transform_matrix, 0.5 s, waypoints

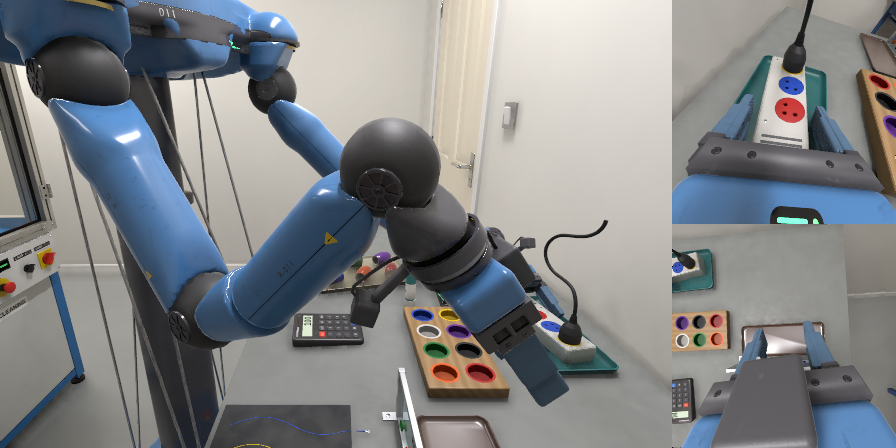R 663 -204 234, 51 29 -81, 55 -84 5, 54. L 704 266 32, 55 -73 -40, -80 -60 1, 82. Base. Camera 641 -532 461, -44 84 -31, 89 46 -1
right matrix: 0.662 0.546 0.514 0.663 0.465 -0.837 0.290 -0.204 0.588 0.047 -0.808 0.234; gripper: 0.054
left matrix: 0.252 -0.799 0.547 0.704 -0.316 -0.602 -0.733 0.266 0.915 0.012 -0.404 0.032; gripper: 0.082
base: 0.000 0.000 0.000

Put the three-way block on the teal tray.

left matrix: 0.327 -0.801 0.502 0.673 -0.425 -0.599 -0.678 0.308 0.844 0.009 -0.537 0.103
